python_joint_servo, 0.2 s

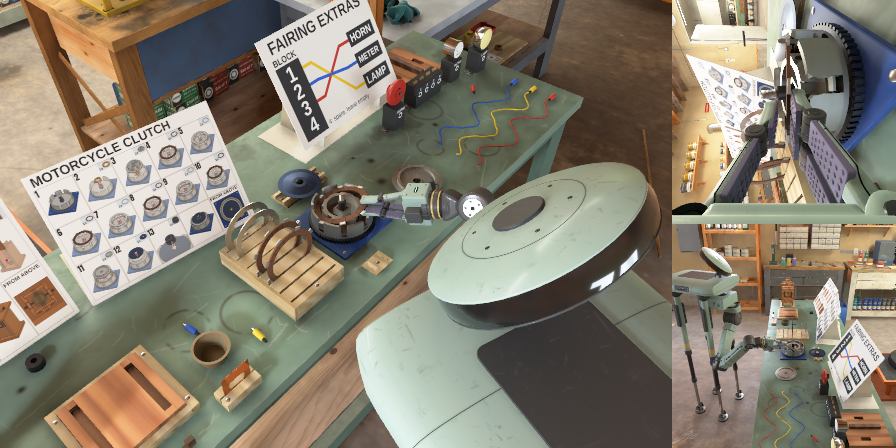R joints 88 44 -52 120 97 -75 -119, 694 -139 904, 71 65 -28, -21 -19 -96, 12. Torso joints 548. Base. Camera -126 379 1837, 62 -32 -72, -47 -88 -1
arm.servo_j([1.541, 0.769, -0.903, 2.103, 1.689, -1.301, -2.072])
arm.gripper.move(0.012)
torso.move(0.548)
base.move(0.000, 0.000, 0.000)

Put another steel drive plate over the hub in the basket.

arm.servo_j([1.539, 0.771, -0.903, 2.099, 1.689, -1.302, -2.074])
arm.gripper.move(0.018)
